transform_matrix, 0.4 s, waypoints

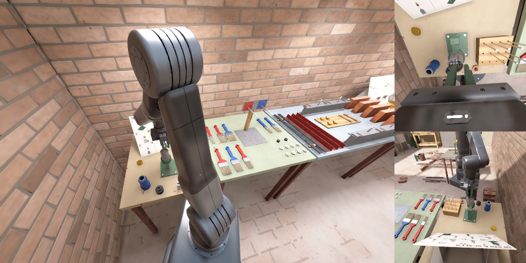R 368 281 228, 0 0 -100, 42 -91 0, 18. Base. Camera -87 18 768, 74 14 -66, 19 -98 0
matrix: 0.906 0.423 -0.004 0.368 0.423 -0.906 -0.001 0.281 -0.004 -0.001 -1.000 0.228; gripper: 0.018
base: 0.000 0.000 0.000

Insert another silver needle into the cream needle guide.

matrix: 0.907 0.422 -0.004 0.394 0.422 -0.907 0.000 0.199 -0.004 -0.002 -1.000 0.236
base: 0.000 0.000 0.001
